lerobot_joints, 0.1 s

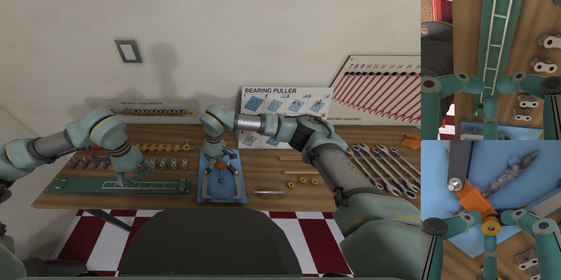R joints 79 15 -87 98 -138 113 115, 477 -12 51, 0 -1 -100, -34 94 -1, 30, tips 0 -23 147, 20 12 147, -21 11 147. L joints 70 58 -68 132 -139 125 65, 382 263 100, 0 0 -100, 79 62 0, 18, tips 0 17 133, 15 -9 133, -14 -9 133. Torso joints 330. Base. Head 0 46. Camera 121 2 567, 69 0 -73, 0 -100 0
{"right_j1.pos": 79.1, "right_j2.pos": 15.1, "right_j3.pos": -86.5, "right_j4.pos": 98.1, "right_j5.pos": -138.4, "right_j6.pos": 112.7, "right_j7.pos": 115.4, "right_grip.pos": 21, "right_thumb_x.pos": 0.0, "right_thumb_y.pos": -22.8, "right_thumb_z.pos": 147.1, "right_index_x.pos": 19.8, "right_index_y.pos": 12.0, "right_index_z.pos": 147.0, "right_middle_x.pos": -20.5, "right_middle_y.pos": 11.0, "right_middle_z.pos": 146.7, "left_j1.pos": 70.0, "left_j2.pos": 57.8, "left_j3.pos": -67.6, "left_j4.pos": 131.8, "left_j5.pos": -139.5, "left_j6.pos": 125.5, "left_j7.pos": 65.3, "left_grip.pos": 13, "left_thumb_x.pos": 0.0, "left_thumb_y.pos": 17.2, "left_thumb_z.pos": 132.6, "left_index_x.pos": 14.5, "left_index_y.pos": -8.8, "left_index_z.pos": 132.5, "left_middle_x.pos": -14.4, "left_middle_y.pos": -8.9, "left_middle_z.pos": 132.7, "t1.pos": 330.5, "forward.pos": 0.0, "left.pos": 0.0, "turn_left.pos": 0.0, "pan.pos": 0.1, "tilt.pos": 45.8}

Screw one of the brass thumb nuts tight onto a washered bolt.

{"right_j1.pos": 83.7, "right_j2.pos": 15.2, "right_j3.pos": -92.7, "right_j4.pos": 97.8, "right_j5.pos": -130.5, "right_j6.pos": 104.9, "right_j7.pos": 79.8, "right_grip.pos": 21, "right_thumb_x.pos": 0.0, "right_thumb_y.pos": -23.1, "right_thumb_z.pos": 147.1, "right_index_x.pos": 19.6, "right_index_y.pos": 12.0, "right_index_z.pos": 147.0, "right_middle_x.pos": -20.0, "right_middle_y.pos": 12.0, "right_middle_z.pos": 146.7, "left_j1.pos": 70.0, "left_j2.pos": 57.8, "left_j3.pos": -67.5, "left_j4.pos": 131.8, "left_j5.pos": -139.5, "left_j6.pos": 125.4, "left_j7.pos": 65.3, "left_grip.pos": 12, "left_thumb_x.pos": 0.0, "left_thumb_y.pos": 17.7, "left_thumb_z.pos": 132.5, "left_index_x.pos": 14.2, "left_index_y.pos": -8.9, "left_index_z.pos": 132.4, "left_middle_x.pos": -14.3, "left_middle_y.pos": -8.8, "left_middle_z.pos": 132.8, "t1.pos": 330.5, "forward.pos": 0.0, "left.pos": 0.1, "turn_left.pos": 0.0, "pan.pos": 0.1, "tilt.pos": 45.8}
